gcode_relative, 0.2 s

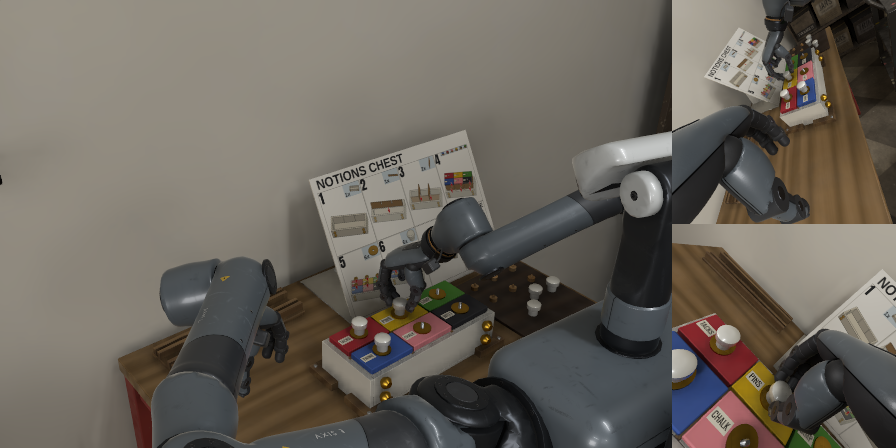R 559 -90 118, 0 0 -100, 95 31 0, 21, tips 16 29 123, 25 67 124, 6 66 124, -14 43 57. L 438 259 210, 1 0 -100, -52 85 0, 66, tips 17 -6 124, 27 -88 125, 6 -88 125, -13 -40 67. Base. Camera -333 623 936, 73 -47 -50, -54 -84 0

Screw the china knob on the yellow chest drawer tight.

T1 G91 G1 X1.1 Y0.3 Z-0.2 A0.0 B-0.3 C-20.8 S6.1
T2 G91 G1 X0.0 Y0.0 Z0.0 A0.0 B0.0 C0.0 S65.8
